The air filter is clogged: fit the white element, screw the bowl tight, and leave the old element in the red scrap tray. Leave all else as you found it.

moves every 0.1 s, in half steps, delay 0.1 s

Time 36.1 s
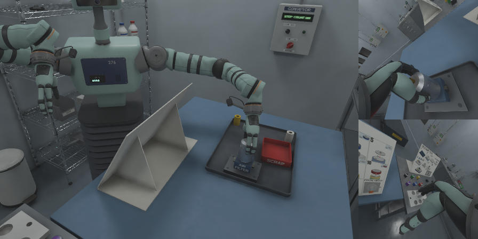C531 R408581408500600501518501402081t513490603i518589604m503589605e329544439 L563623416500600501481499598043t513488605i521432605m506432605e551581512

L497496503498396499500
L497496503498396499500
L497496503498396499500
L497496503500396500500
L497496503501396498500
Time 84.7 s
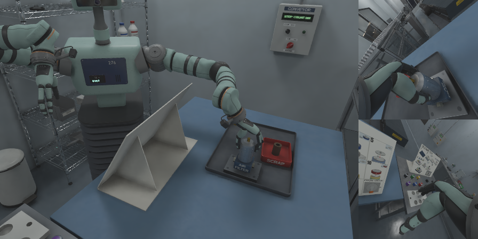C531 R408581408500600501518501402081t513490603i518589604m503589605e329544439 L563624416500600500403500523043t513489605i520433606m505434605e546582495

L497496503499608502500
L497496503499608502500
L497496503498606501500
L499496504498604501500
L499494504499606502500
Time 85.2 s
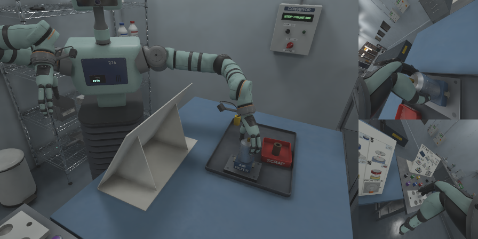C531 R408581408500600501518501402081t513490603i518589604m503589605e328544439 L563624416500600501469499595043t512489604i520433605m505433605e551579512

L499494502499606502500
L499496502498606501500
L497496503498602501500t500486498i499509499m500508498
L497494503500582500500t499495500i500503500m500503500
L495494503500556500500t499501500i500499500m500499500
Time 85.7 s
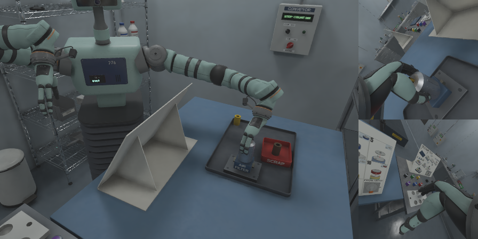C531 R408581408500600500518501402081t513490603i518589604m503589605e329544439 L564624416500600499566500575043t513489604i520432605m505433605e546587495

L495494503500528500500t499501500m500499500
Lt500502500i500499500m500498500
L497496503t500502500i500498500m500498500
Lt500506500i500495500m500495500
Lt500506500i500493500m500494500
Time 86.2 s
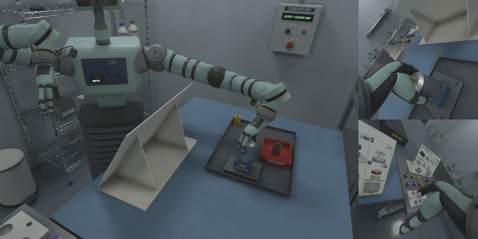C531 R408581408500600500518500402081t513490603i518589604m503589605e329544439 L564624416500600499575500567051t513492605i520429605m505429606e544587491

Li500496500
L497496503500498500500t500502500m501498500
L497496503500482500500
L497496503500458500500
L499496504500430500500
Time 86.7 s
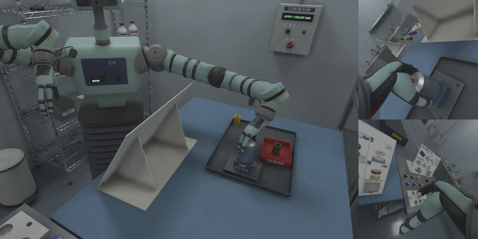C531 R408581408500600501518501402081t513490603i518589604m503589605e329544439 L564624416500600500563500578059t513497605i520425605m505425606e546587496

L499494504500406500500
L497494503500396500500
L495496503498394499500
L494496500498394499500
L494496498498396499500
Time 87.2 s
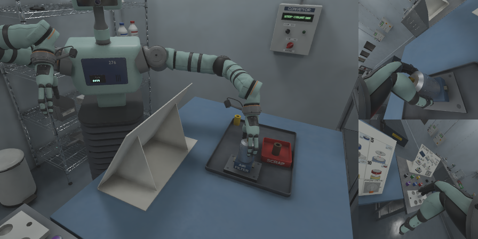C531 R408581408500600500518500402081t513490603i518589604m503589605e328544439 L563624417500600501472499596059t513497605i520425605m506425606e551579512

L498496499498394499500
L499496502498392499500
L499494502499394498500
L498494501501394498500
L496494501502394499500
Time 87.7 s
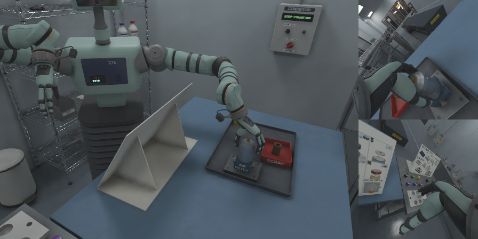C531 R408581408500600500518500402081t513490603i518589604m503589605e329544439 L564625416498600499404499527059t513497605i520425605m506425606e548580499

L496494501503398497500t500497500i500502500m500503500
L496494501503420497500t500491500i500508500m500508500
L498494501502446499500t500488500i500511500m500512500
L499494504501472498500t500489500i500511500m500507500
L497496503501496498500t500496500i499500500m500501499
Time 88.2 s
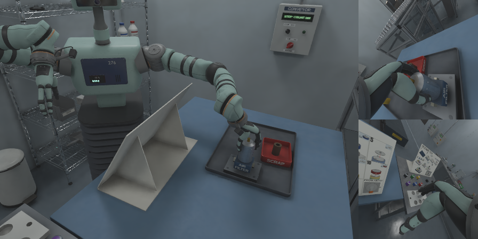C531 R408581408500600501518501402081t513490603i518589604m503589605e329544439 L564624416500600500407500463045t512490605i521433606m506433606e541580483

L497496503501520498500t501489498i499502499m499504498
L498496501500540500500t502481497i499506499m499508497
L499496502500568500500t501482497i499508499
L499496504500594500500t501480497i499511499m500511498
L499496504500606500500
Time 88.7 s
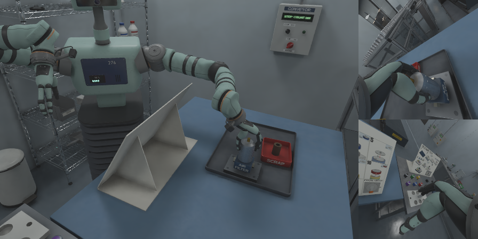C531 R407581408500600501518501402081t513490603i518589604m503589605e329544439 L563624416500600500401500513043t514488604i520432605m504433605e546581495

L499496502500608500500t500481497
L499496502500608500500
L498496501499608502500
L497496503499606502500t499480497
L499496504498606501500
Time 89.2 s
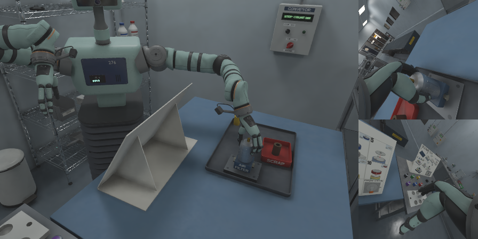C531 R408581408500600501518501402081t513490603i518589604m503589605e329544439 L563624416500600501459499591042t514488605i520432605m504433605e551579512

L499496502498606501500
L499496502498606501500
L499496502499606502500t499481496
L498496501500602500500t499486497i499508499m501508498
L498496501498582499500t499495500i500503500m500503500
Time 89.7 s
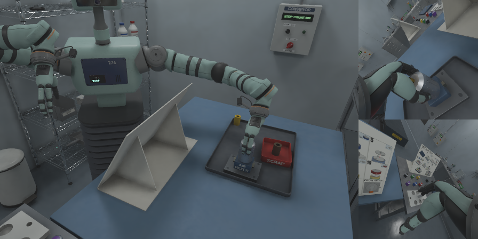C531 R408581408500600500518500402081t513490603i518589604m503589605e329544439 L564624416500600500555499584043t514488605i520432605m505433605e547587500

L498496501500556500500t500501500i500499500m500499500
L497496503500528500500t500501500
L497496503500506500500t499502500i500498500m500498500
L497496503500482500500t499502500i500498500m500498500
L497496503500460500500t499506500i500495500m500495500
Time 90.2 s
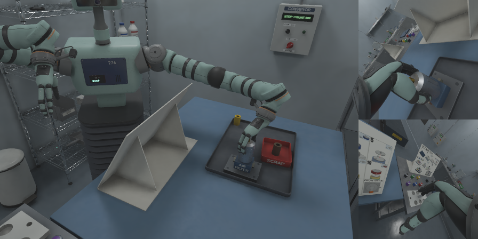C531 R408581408500600501518501402081t513490603i518589604m503589605e329544439 L564624416500600500570500571048t514491605i521429606m504430606e545587493

L497496503500430500500t499506500i499494500m500494500
L497496503500406500500i499497500m501496500
L497494503500396500500
L495496503498394499500
L496496501498394501500
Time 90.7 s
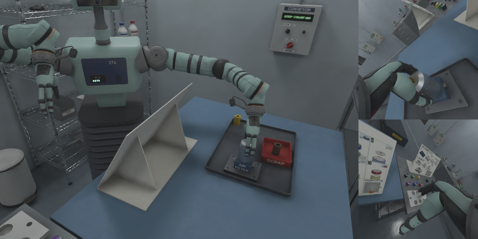C531 R408581408500600500518500402081t513490603i518589604m503589605e328544439 L564624417501600501492499600059t513496605i520425606m505425606e551581512

L496496501498394501500
L498496499498394499500
L500496500499394498500
L498494501501394498500
L498494501501394498500
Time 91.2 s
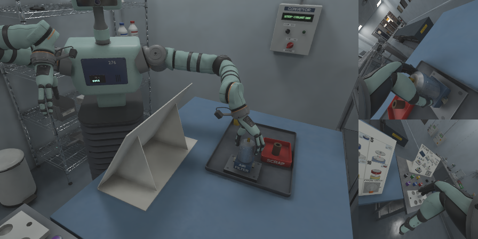C531 R408581408500600500518501402081t513490603i518589604m503589605e329544439 L563625416499600500411499546059t513497605i520425606m505425606e549579503

L498494501501394498500
L498494501502398499500t500499500i500502500m500503500
L496494501503420497500t500493500i500507500m500508500
L496494501503446497500t500490500i500511500m500512500
L498494501502472499500t500490500i500511500m500507500
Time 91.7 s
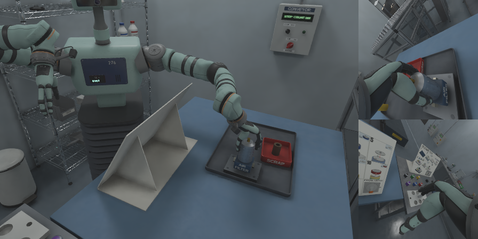C531 R408581408500600501518501402081t513490603i518589604m503589605e329544439 L564625416500600499404500471051t513493605i520429606m505430606e542581486

L497496503502496501500t500501500i500504500m500501500
L497496503500520500500t501498500i500501500m500503499
L497496503500540500500t501489499i499504499m500507498
L497496503500568500500t501481497i499508498m500510497e526502552
L498496501500594500500t500481497
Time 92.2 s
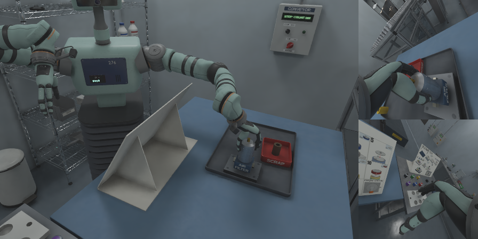C531 R408581408500600501518501402081t513490603i518589604m503589605e329544439 L564624416500600500400500494044t514490605i520433605m506433605e544581490

L498496501500604500500t500480496i499511498m500512497
L497496503500606500500
L497496503498608501500t499481497
L497496503498608501500
L497496503500606500500
